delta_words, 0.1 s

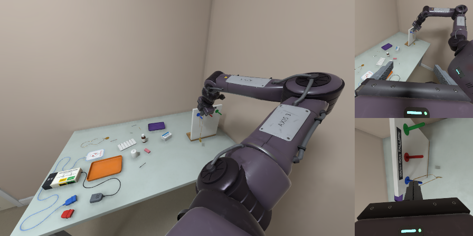R 160 381 660, -2 86 51, 38 48 -79, 1. L -341 130 109, 60 49 63, 73 -1 -69, 110. Base. Camera 655, 0 53 85, 100 0 0

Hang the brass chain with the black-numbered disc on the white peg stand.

R right 2 down 3 away 12 tipaway 0 close 1 L right 0 tipaway 0 B500500500
